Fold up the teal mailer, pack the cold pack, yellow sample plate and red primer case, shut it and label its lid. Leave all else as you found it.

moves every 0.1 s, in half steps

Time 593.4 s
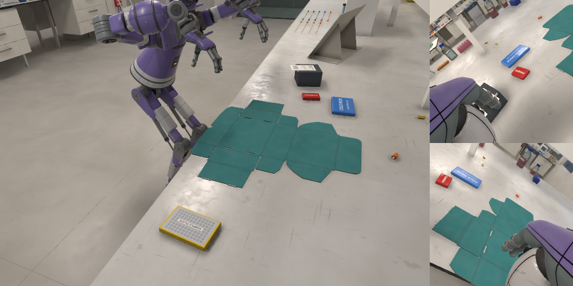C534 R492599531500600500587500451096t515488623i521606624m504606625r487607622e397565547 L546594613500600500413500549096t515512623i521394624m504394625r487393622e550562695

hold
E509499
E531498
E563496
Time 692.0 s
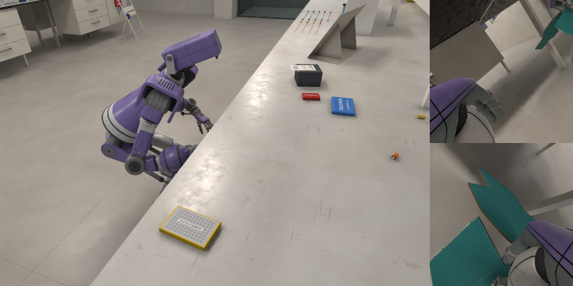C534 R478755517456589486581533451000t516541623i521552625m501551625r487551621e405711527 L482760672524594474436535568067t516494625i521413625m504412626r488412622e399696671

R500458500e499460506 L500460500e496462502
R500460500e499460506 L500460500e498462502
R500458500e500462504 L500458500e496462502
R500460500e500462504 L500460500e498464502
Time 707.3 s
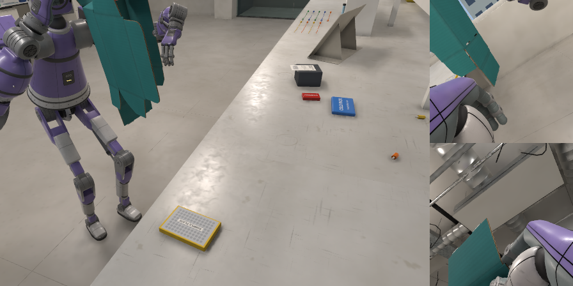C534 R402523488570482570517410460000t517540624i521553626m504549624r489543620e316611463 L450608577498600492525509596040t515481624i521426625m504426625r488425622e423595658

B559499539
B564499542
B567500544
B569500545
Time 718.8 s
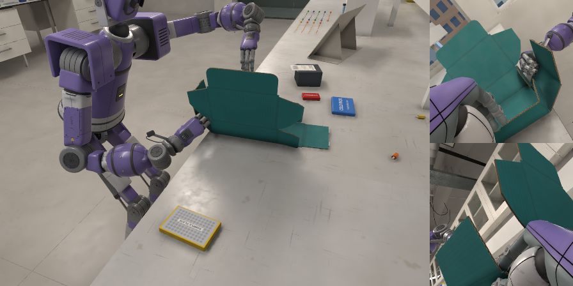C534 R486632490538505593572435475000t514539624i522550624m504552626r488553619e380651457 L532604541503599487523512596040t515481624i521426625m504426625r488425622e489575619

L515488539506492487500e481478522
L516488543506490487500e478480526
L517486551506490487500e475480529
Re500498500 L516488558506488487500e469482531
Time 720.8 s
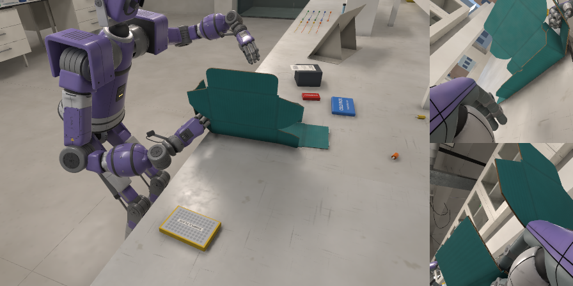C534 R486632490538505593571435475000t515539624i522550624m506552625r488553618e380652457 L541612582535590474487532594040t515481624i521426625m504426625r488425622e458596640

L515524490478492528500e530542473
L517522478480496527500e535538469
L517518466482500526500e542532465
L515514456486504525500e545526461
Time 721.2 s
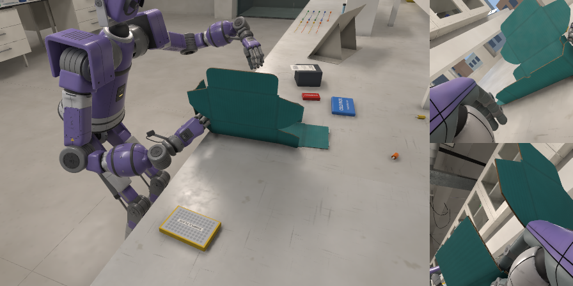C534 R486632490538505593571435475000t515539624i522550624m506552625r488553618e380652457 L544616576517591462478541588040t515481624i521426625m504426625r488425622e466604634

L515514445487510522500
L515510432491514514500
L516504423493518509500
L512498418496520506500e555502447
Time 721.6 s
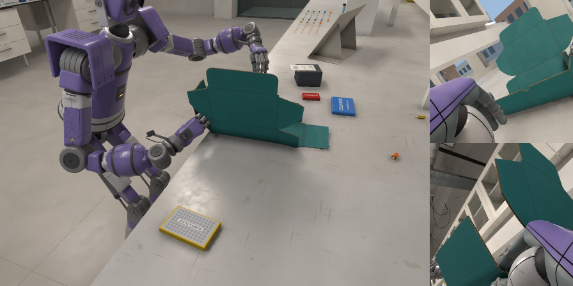C534 R486632490538505593571435475000t515539624i522550624m506552625r488553618e380652457 L547618560502589455484545588040t515481624i521426625m504426625r488425622e477609623

L509490417499522503500e553490448
L508484420503522501500e550484446
L504480421504522500500e550480446
L502476426506520498500e545478449
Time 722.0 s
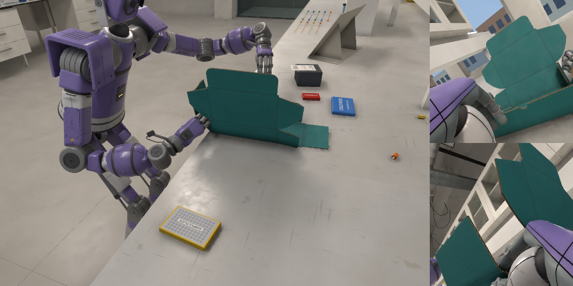C534 R486632490538505593572435474000t515539624i522550624m506552625r488553618e380652457 L548614543493590457499543590040t515481624i521426625m504426625r488425622e488606611

L499472432507520497500e541470450
L499470436509518496500e538464453
Rt510539478i497481490 L497470441509518496500e534464455
L496472450510516494500e529464459
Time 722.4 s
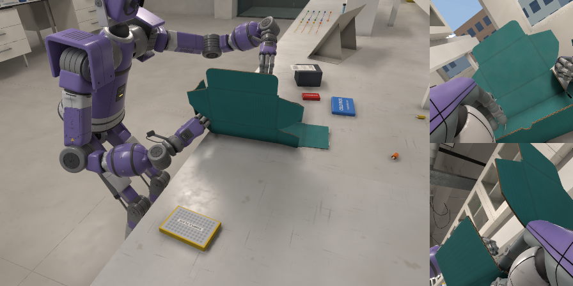C534 R486632490538505593571435475000t515539624i522550625m506552625r488553619e380652457 L547608530490593465512536592040t515481624i521426625m504426625r488425622e497599600

L496472456510514494500e522464464
L498472462510512494500e521464464
L499474468510510494500e516466470
L496476474509508495500e512472476
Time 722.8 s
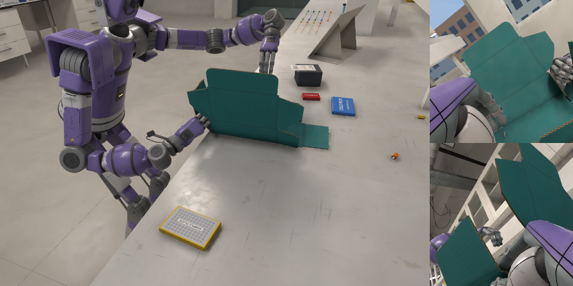C534 R486632490538505593571435475000t516539624i522550625m506552625r488553619e380652457 L547603523492596473522528593040t515481624i521426625m504426625r488425622e501591593

L496480478509506495500e510474481
L498484484507504495500e508476486
L499486487505504496500
L499490492504504499500
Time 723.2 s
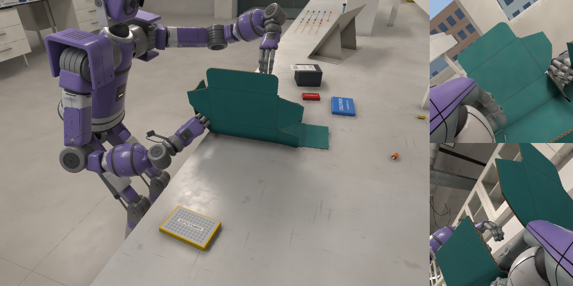C534 R486632490538505593571435475000t516539624i522550625m506552625r488553619e380652457 L546599519494597478526523594040t515481624i521426625m504426625r488425622e503586589

Rt511538477m499488493 L498494494502502499500
L499498498
hold
hold
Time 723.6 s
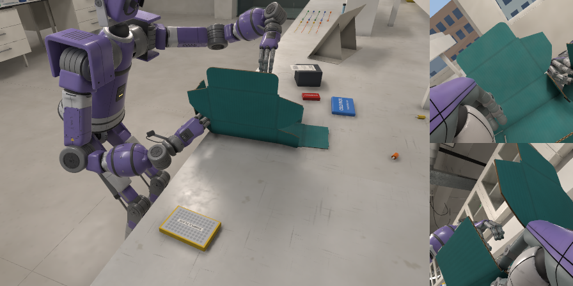C534 R486632490538505593571435475000t515539624i522550625m502552625r488553618e380652457 L546599519494597479527522594040t515481624i521426625m504426625r488425622e503586588

hold
hold
L495540487
L492580473
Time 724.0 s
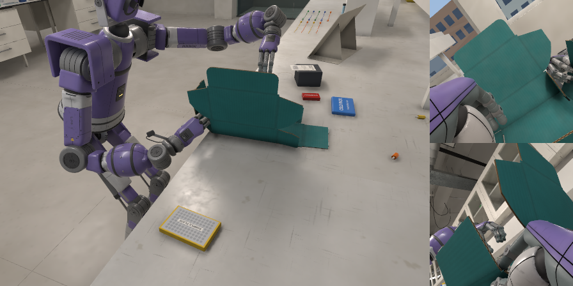C534 R486632490538505593571435475000t515539624i522550625m502552625r488553618e380652457 L545604517494598479526522594040t515481624i521426625m504426625r488425622e503587589

L490594469
L493580475e494536500
L495564481
L498548488
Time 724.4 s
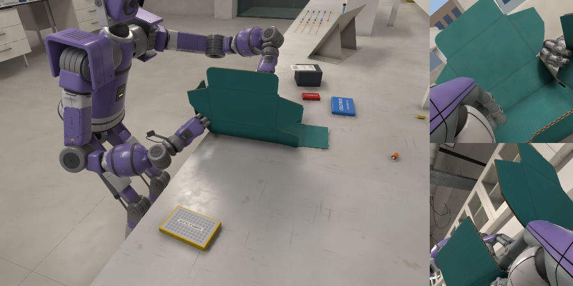C534 R486632490538505592571435475000t515539624i522550625m502552625r488553618e380652457 L544620512494597479527522594040t515481624i521426625m504426625r488425622e501596588

L498542490
L497540493
L497542493
L497540493
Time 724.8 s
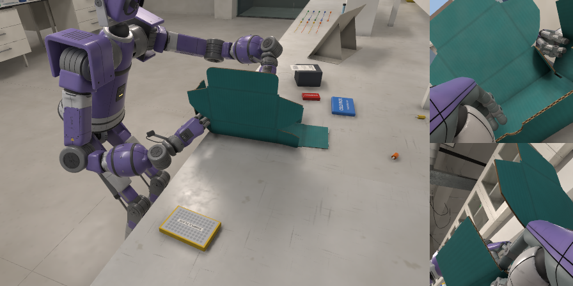C534 R486632490538505592571435475000t515539624i522550625m502552625r488553618e380652457 L543629510494597479527522594040t515481624i521426625m504426625r488425622e500600588

L500524494
L501506497
L500500500
hold
Rt510538477m503487492 Lt500498500i500503500m500502500r500503500
Lt500496500i500505500m500504500r500505500
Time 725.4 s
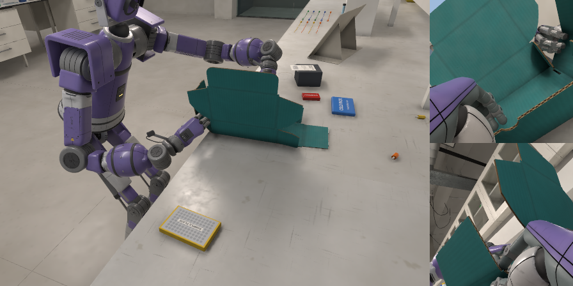C534 R486632490538505593571435475000t516539624i522550625m503552625r488553618e380652457 L543631510494597478526522594039t515481624i521427625m504427625r488426622e500602587

Lm500504500r500505500
Lt500496500i500505500m499504500r500505500
Rm498488493 Lt500497500i500505500m499504500r500505500
Lt500497500i500505500m500504500r500505500
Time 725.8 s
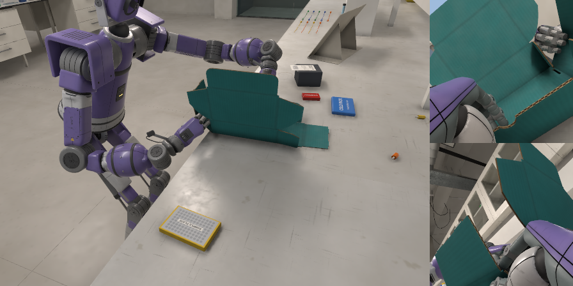C534 R486632490538505592571435474000t516539624i522550625m508552625r488553618e380652457 L543631510494597478526522594029t515476624i521433625m504432625r488432622e500602587

Lt500497500i500505500m500505500r500505500
Lt500497500i500505500m500505500r500505500
Lt500496500i500505500m500505500r500505500
Lt500496500i500505500m500505500r500505500
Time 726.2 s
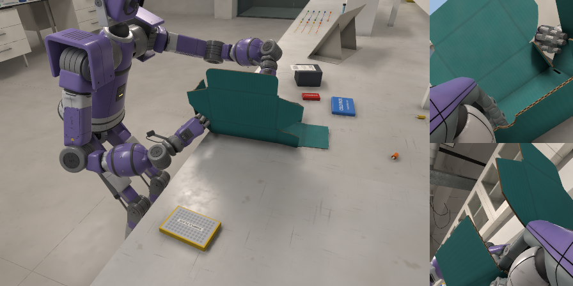C534 R486632490538505592571435474000t516539624i522550625m509551625r488553618e380652457 L543631510494597478526522594020t515473624i521439625m504438625r488438622e500602587

Lt500496500i500505500m500505500r500505500
Lt500496500i500505500m500505500r500505500
Lt500496500i500505500m500505500r500505500
Rt510539477i497481490m496487492 Lt500496500i500506500m500505500r500505500
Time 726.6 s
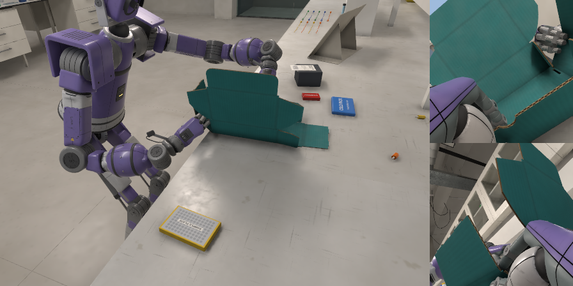C534 R486632490538505592571435475000t516539624i522550625m509551625r488553618e380652457 L543631510494597478526522594009t515468624i521445626m504444625r488444622e500602587

Lt500496500m500505500r500505500
Lt500496500m500505500
Lt500496500m500503500
Lt500493498i499505498m500502499r500503499
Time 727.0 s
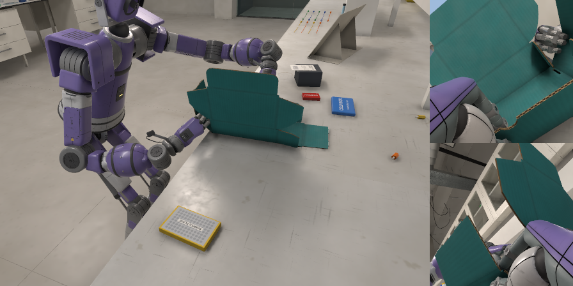C534 R486632490538505592571435475000t516539624i521550625m509551625r489553618e380652457 L543631510494597478527522594001t515465625i521449626m504448626r488448622e500602587

Lt502477491i499515494m501506497r500505499
Rt511539477m496486492 Lt505464480i498523488m501510493r501506497
Lt506460477i496524487m501512493r501507497
Lt505458476i494524487m501513493r502507496
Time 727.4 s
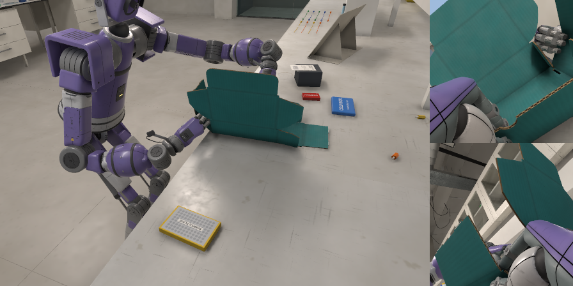C534 R486632490538505593571435475000t516539624i521550625m507552625r488553619e380652457 L543631510494597478527522594000t515463624i522451625m503450624r487450622e500602587

Li496525486m501512494r501507497
hold
hold
hold
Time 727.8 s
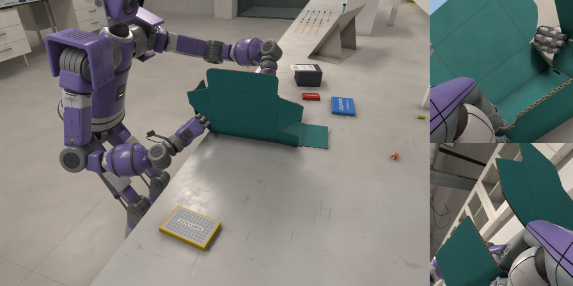C534 R486632490538505593571435475000t516539624i521550625m507552625r488553618e380652457 L543631510494597478527523594000t515463624i521451625m508450625r487450622e500602587

hold
hold
Lt507459476m497513493r502508496
hold
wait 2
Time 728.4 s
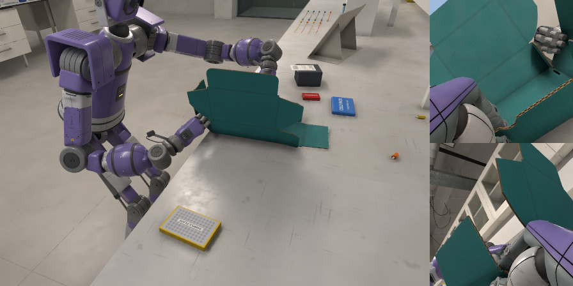C534 R486632490537505593571435475000t516539624i521550625m507552625r488553619e380652457 L543631510494597478527523594000t515463624i521451625m504450625r487450622e500602587

R496504501t506521491i499490496m498492496r500496498 Lm501512493
R492506501t501500500i500499500m500499500r500499500
R486506492t500499500i500501500m501501500r500501500
R482504481t501499500i500502500m502501500r500501500 Lt507458475m503510494
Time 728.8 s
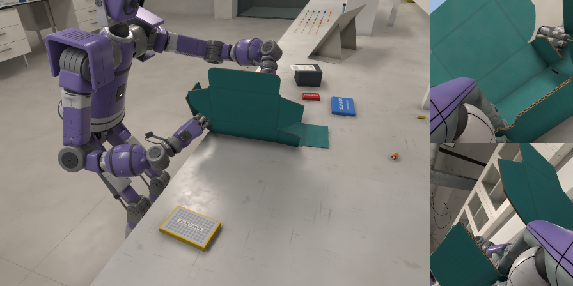C534 R485633489537505593572435475002t514535625i521550625m507553626r488557620e378651457 L543631510494597478527523594000t515463624i521451625m502451625r487451622e500602587

R477504468t502500499i500504500m501502499r500501499
R472502459t502500499i500504500m500503499r500499498
R468498456t502496499i500510500m499509500r500506499
R464496456t501495500i500509501r500510501e468484478
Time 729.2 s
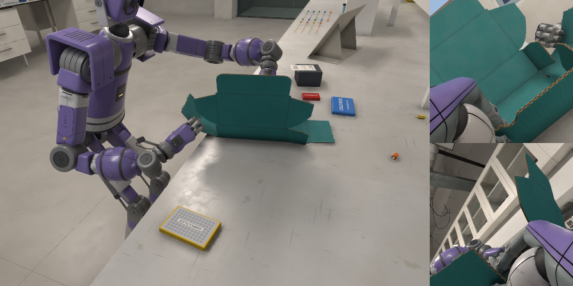C534 R478633481537505593572435474011t516532624i521557625m507559625r488561619e373649455 L543631510494597478527523594000t516462624i521450625m502452624r488453620e500602587

R452494452i500508501m498507501r500508502 Li497527485m503509495r501504498
R440492450t499499500m498503500r500502502
R434490450m498501500r500498501
R433490449t499501500r500497501
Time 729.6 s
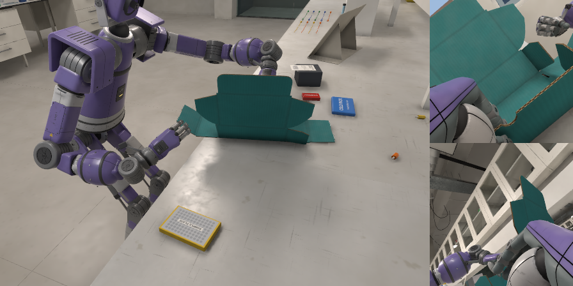C534 R465631470538505592572436474018t515530624i521563626m505563625r488565621e363645452 L543631510494597478527522594000t516462624i521450626m505451624r488453621e500602587

R433490449e455480506 Lm500511494r501503499
R438490455e464486512
R461494472e479492508
R488498490
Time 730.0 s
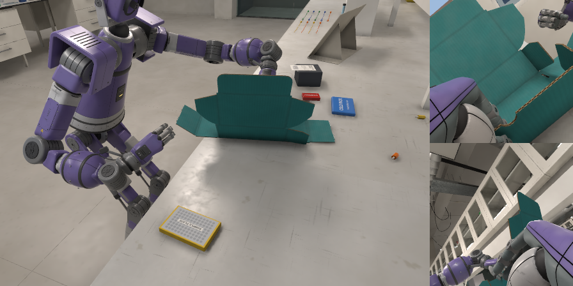C534 R455630462538505593572435474018t515530624i521563626m504563625r488564622e355641453 L543631510494597478527522594000t516462624i521450626m503451624r488453621e500602587

Lm502509495
hold
R499500496497498499500t500497500i500503500m500503500r500503500 L496500501500498500500
R486494469489498494500t500492500i500509500m500509500r500509500 L482502503502486499500
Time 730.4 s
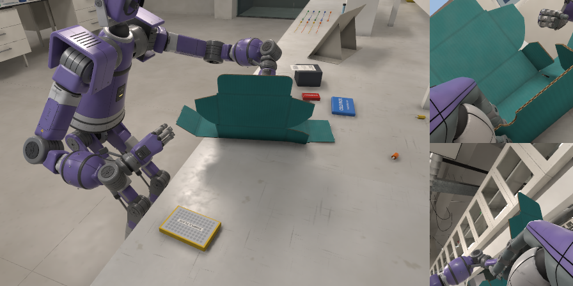C534 R455630461537506593572435476021t515529624i521565626m504565625r488565622e355641453 L543631510495597478525522594000t516462624i521450626m503451625r488453621e500602588

R474486439478500487500t500486500i500514500m500514500r500511500 L464506505502474499500
R469482424471500485500t500484500i500516500m500516500r500512500e515492471 L453504505502468499500e473506570
R468482422471498485500r500511500e519496471 L451502502503466501500
R468484422471498485500t500494500e518490463 L452500499503466501500
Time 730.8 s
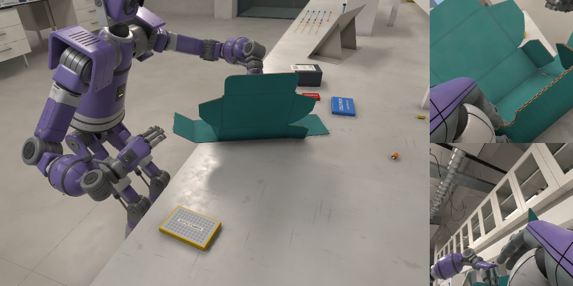C534 R448627445538521590564424491053t515513624i521581626m504581625r488579622e357639447 L533632511500598480502520598000t516462624i521450626m503451625r488453621e495603601

R470486422471498485500e517482455 L454500498503466503500
R478488425471498485500e520478452 L454498498505468502500
R486492430471498485500e526480451 L455500494505468502500
R498498439470498484500e532484456 L454500492503468503500
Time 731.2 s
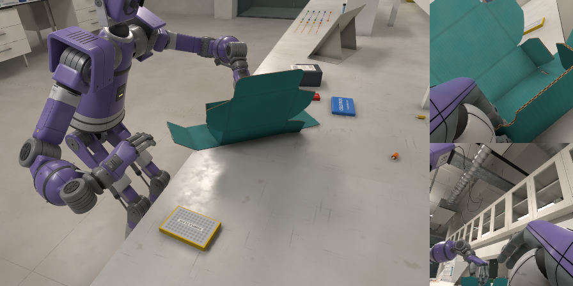C534 R444625429540536584555417509055t515512624i521582626m504582625r488582622e362635437 L524632510504599484478517596000t516462624i521450626m503451625r488453621e491602609

R509506451473498485500e532486462 L456500491503468503500
R517510459471498485500 L457500493503468503500
R522514462471498485500 L456500491503468503500
R527516460471500485500 L457500489503466503500
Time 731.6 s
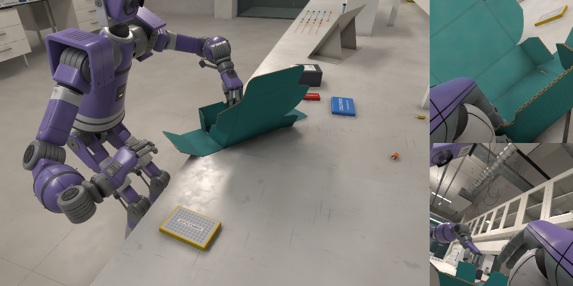C534 R448628420544547576545415527055t515512624i521582626m504582625r488582622e369633429 L514632508506599487456514589000t516462624i521450626m503451625r488453621e491603609

R530518461471500485500 L458500486503466503500
R530518461469500486500e536478467 L459500483503466503500
R525516465472500487500e529476470 L459500483503466503500
R515510477482500492500 L459500483504466505500
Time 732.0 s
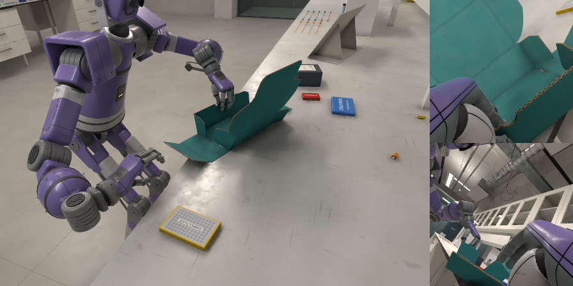C534 R454632412549557566536418544055t515512624i521582626m504582625r488582622e378629423 L505632505507599491435511575000t516462624i521450626m503451625r488453621e493607602

R505504492494500496500 L461498483504468505500
L462498480501468504500
L464502479501468504500
L464506479504468505500
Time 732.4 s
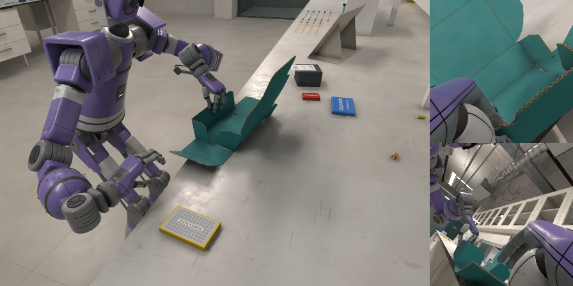C534 R454632411550557565536418545055t515512624i521582626m504582625r488582622e379628422 L498632501506600494419508558000t516462624i521450626m503451625r488453621e496611589

L467508481504470505500
L480506488501480502500e504506455
hold
Lt505459475i497528484r500502499
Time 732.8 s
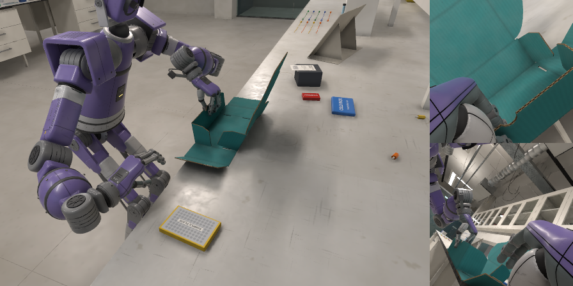C534 R454632411550557565536418545055t515512624i521582626m504582625r488582622e379628422 L494633499505600495412507548000t516462624i521450626m503451625r488453621e497613579

L500500500
R500500500
R501506504
R510536522498502501500
R520568540
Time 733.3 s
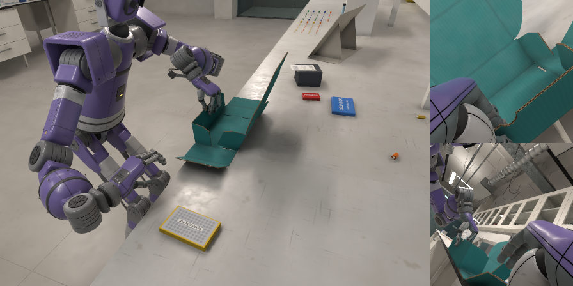C534 R455635413550558564536419545055t515512624i521582626m504582625r488582622e378630424 L494633499505600495412507548000t516462624i521450626m503451625r488452621e497613579

R522572547499502503500
R522558545
R522540545
R524528546
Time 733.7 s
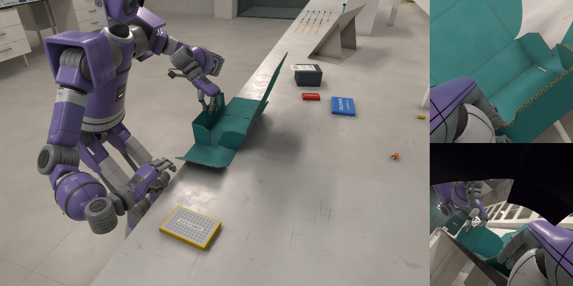C534 R460648423550559564537419545055t515512624i521582626m504582625r488582622e379637430 L494633499505600495413507548000t516462624i521450626m503451625r488452621e497613579

R522512547e495514519
R521498543e492508514
R517472534498494501500
R518448523496488501500
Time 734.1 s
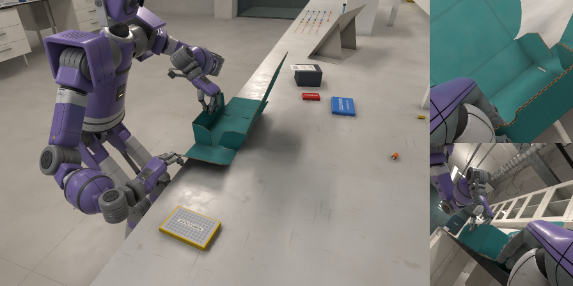C534 R464648432548559564537420547055t515512624i521582626m504582625r488582622e378639433 L494633499505600495412507548000t516462624i521450626m503451625r488453621e497613579

R520432518494484502500
R522430519493484505500
R529434521495484504500
R539440524497484503500m499500500
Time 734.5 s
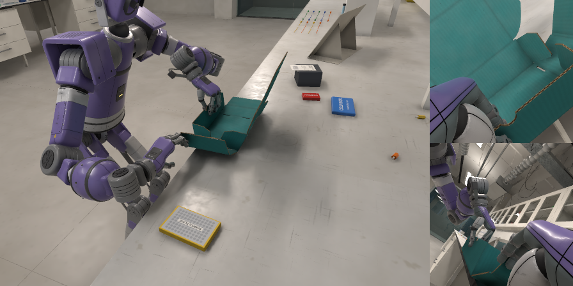C534 R469633436539564566533423554055t515512624i521582626m504582625r488582622e385634427 L494633499505600495412507548000t516462624i521450626m503451625r488453621e497613579

R552450523498484501500
R561460519500486500500
R567466519500490500500
R569470525500492500500
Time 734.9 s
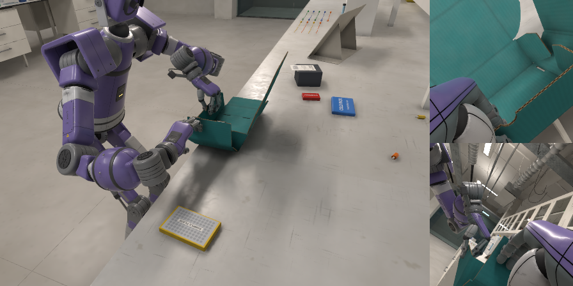C534 R481624441531564570528424558055t515512624i521581626m503582625r488582622e400631423 L494633499505600495412507548000t516462624i521450626m503451625r488453621e497613579

R568474527500494500500m501500500
R567480530500496500500i499501500
R563486540
R553492548
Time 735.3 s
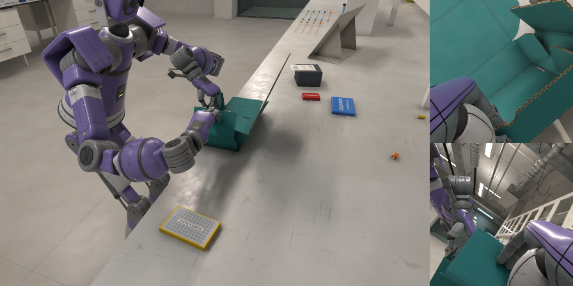C534 R495619448528564571526424559055t515512624i521581626m504582625r488582622e415629425 L494633499505600495412507548000t516462624i521450626m503451625r488453621e497613579

R530496533
hold
hold
Ri500501499
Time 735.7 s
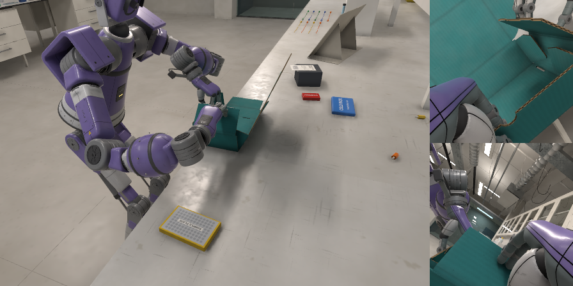C534 R499619452528564571526424559055t515512624i520582626m504582625r488582622e418629427 L494633499505600495412507548000t516462624i521450626m503451625r488453621e497613579

hold
R501500504497500499500
R512500510487498505500
R523502521476496509500i500500501e523472487
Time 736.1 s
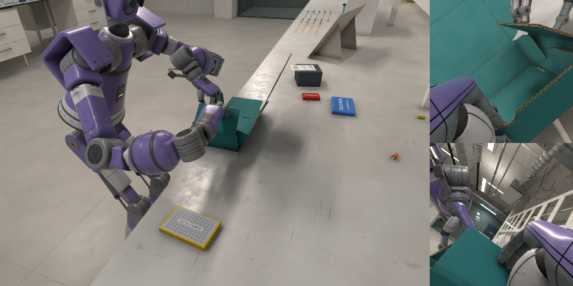C534 R500619454526569567527428564055t515512624i521583625m504582625r488582622e419628427 L494633499505600495412507548000t516462624i521450626m503451625r488453621e497613579

R528502523472498511500
R527502520470498511500m499500500 Lr500501500
R521502511470498511500
R516504502470500511500i501499500
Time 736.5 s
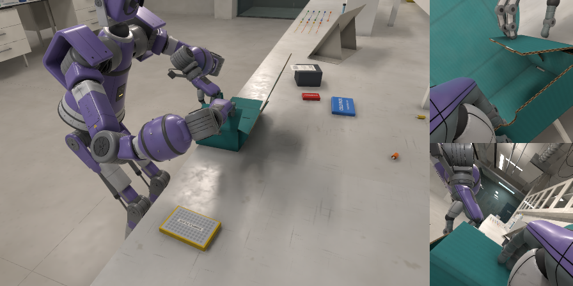C534 R505620457519584551531446578055t515512624i521583626m504582625r488582622e425621424 L494633499505600495412507548000t516462624i521450626m503451625r488453621e497613579

R513508499470500511500
R511510502470500511500
R511514506468500512500
R511516506470502511500i499497500
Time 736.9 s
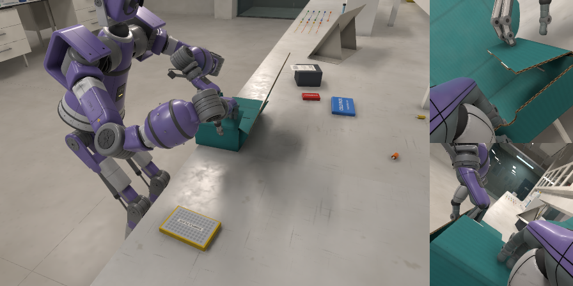C534 R507621456511594532534466588057t515512624i522585625m504583625r488582622e430615423 L494633499505600495412507548000t516462624i521450626m503451625r488452622e497613579

R508516503481502507500m500499501
R504518500i498494500
Lt504459475i496529483r500502499
Ri498493500m500498501
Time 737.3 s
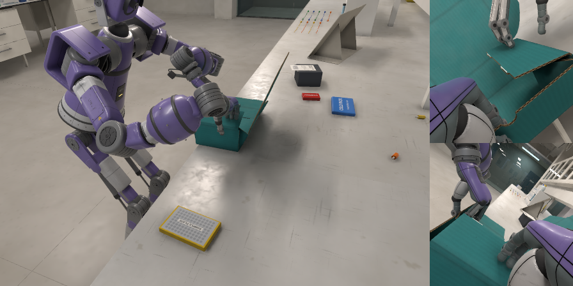C534 R507621457511595528534470589057t515512624i522585625m504583625r488582622e432613423 L494633499505600495412507548000t516462624i521450626m503451625r487453621e497613579

hold
Ri498493499m499497501
Ri499493499
Ri499493499 Lt501475489i498517492m501505497r500501500
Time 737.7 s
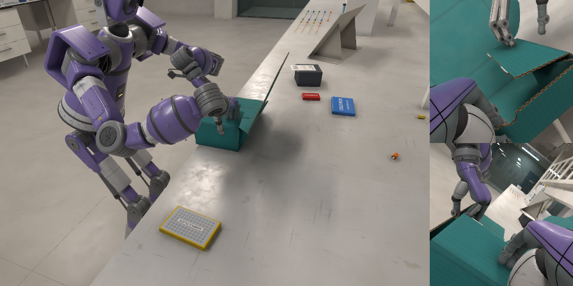C534 R508621457511595528534470589054t515512624i520579625m504583625r488582622e432614423 L494633499505600495412507548000t516462624i522450626m503451625r487453621e497613579

Ri500496500 L502498499t500498500i500502500m500501500r500501500
Rm499496501 Lt500501500i500499500m500499500r500499500
Ri500499501 Lt500501500i501499500m500499500r500498500
Ri500500501 Lt500501499i500499500m500498499r500497500
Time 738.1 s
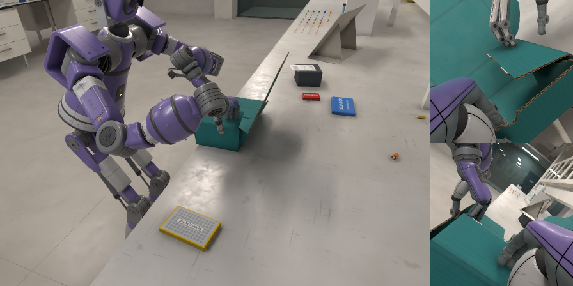C534 R508621457511595528534470589054t515512624i520578625m504583625r488582622e432614423 L494633499505600495413507548001t516465624i521447626m503449625r487451622e497613579

Ri501501501 Lt500502500i500498500m500497500r500497500
Rm499495501 L502500499t500507500i500490499m500490500r501493499
Ri501502500 Lt500512500i500481500m500485500r500487500
Lt500515500i500481499m500482500r500483501
